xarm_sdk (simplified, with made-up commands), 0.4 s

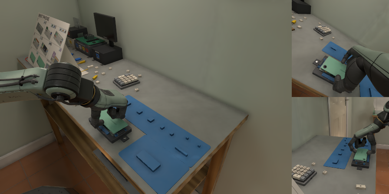R 371 -268 30, 5 13 -99, 98 -22 2, 31, tips 21 22 133, 21 91 134, 8 54 76, -13 51 68. Camera 40 -660 461, 67 48 -56, 58 -82 -2
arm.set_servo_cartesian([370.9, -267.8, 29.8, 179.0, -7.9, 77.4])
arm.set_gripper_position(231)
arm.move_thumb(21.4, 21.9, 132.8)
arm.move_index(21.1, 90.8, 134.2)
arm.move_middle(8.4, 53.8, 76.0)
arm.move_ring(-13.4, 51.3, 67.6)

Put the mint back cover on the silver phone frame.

arm.set_servo_cartesian([369.1, -264.1, 28.2, 179.4, -8.1, 77.9])
arm.set_gripper_position(119)
arm.move_thumb(21.5, 27.7, 131.7)
arm.move_index(22.1, 86.4, 133.5)
arm.move_middle(8.4, 53.8, 75.9)
arm.move_ring(-13.3, 50.5, 68.2)
